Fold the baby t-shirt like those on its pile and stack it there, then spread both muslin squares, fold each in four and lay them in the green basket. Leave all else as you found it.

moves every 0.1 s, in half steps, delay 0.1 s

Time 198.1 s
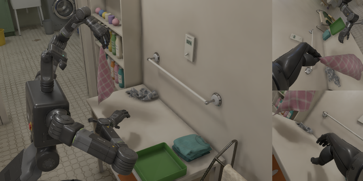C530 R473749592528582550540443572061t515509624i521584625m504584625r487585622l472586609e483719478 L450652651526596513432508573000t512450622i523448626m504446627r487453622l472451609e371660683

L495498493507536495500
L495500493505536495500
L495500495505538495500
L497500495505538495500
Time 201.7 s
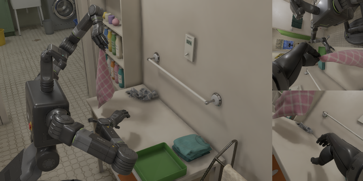C530 R473749592528582550540443572061t515509624i521584625m504585625r487585622l472586609e483719478 L448653647544589485532501595000t512449622i523448626m504446627r487453622l472451609e387663681

hold
hold
hold
hold
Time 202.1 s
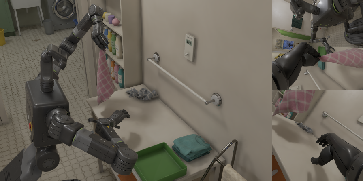C530 R473749592528582550540443572061t515509624i521584625m504584625r487585622l472586609e483719478 L448653647544589485532501595000t512449622i523448626m504446627r487453622l472451609e387663681

hold
hold
hold
hold
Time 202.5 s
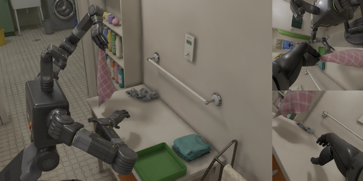C530 R473749592528582550540443572061t515509624i521584625m504584625r487585622l472586609e483719478 L448653647544589485532501595000t512449622i523448626m504446627r487453622l472451609e387663681

hold
hold
hold
hold
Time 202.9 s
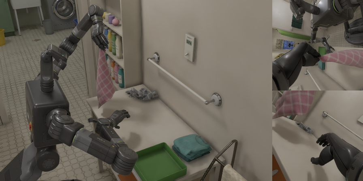C530 R473749592528582550540443572061t515509624i521584625m504584625r487585622l472586609e483719478 L448653647544589485532501595000t512449622i523448626m504446627r487453622l472451609e387663681

hold
hold
hold
hold
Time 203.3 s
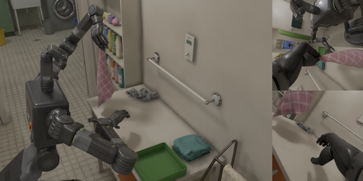C530 R473749592528582550540443572061t515509624i521584625m504584625r487585622l472586609e483719478 L448653647544589485532501595000t512449622i523448626m504446627r487453622l472451609e387663681

hold
hold
hold
hold
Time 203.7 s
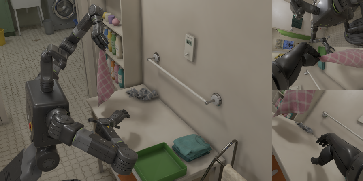C530 R473749592528582550540443572061t515509624i521584625m504584625r487585622l472586609e483719478 L448653647544589485532501595000t512449622i523448626m504446627r487453622l472451609e387663681

hold
hold
hold
hold
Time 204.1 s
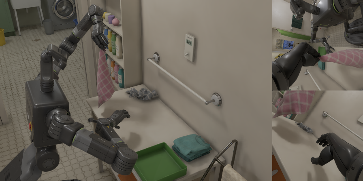C530 R473749592528582550540443572061t515509624i521584625m504584625r487585622l472586609e483719478 L448653647544589485532501595000t512449622i523448626m504446627r487453622l472451609e387663681

hold
hold
hold
hold
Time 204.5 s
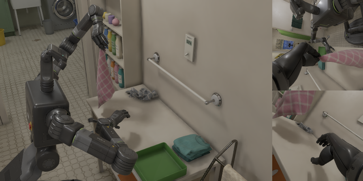C530 R473749592528582550540443572061t515509624i521584625m504584625r487585622l472586609e483719478 L448653647544589485532501595000t512449622i523448626m504446627r487453622l472451609e387663681

hold
hold
hold
hold
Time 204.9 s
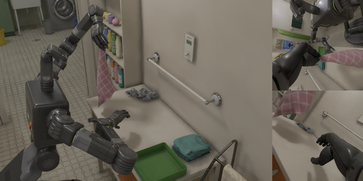C530 R473749592528582550540443572061t515509624i521584625m504585625r487585622l472586609e483719478 L448653647544589485532501595000t512449622i523448626m504446627r487453622l472451609e387663681

hold
hold
hold
hold
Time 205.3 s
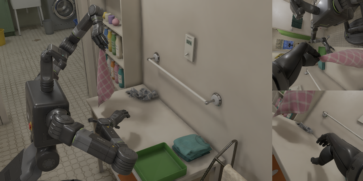C530 R473749592528582550540443572061t515509624i521584625m504585625r487585622l472586609e483719478 L448653647544589485532501595000t512449622i523448626m504446627r487453622l472451609e387663681

hold
hold
hold
hold
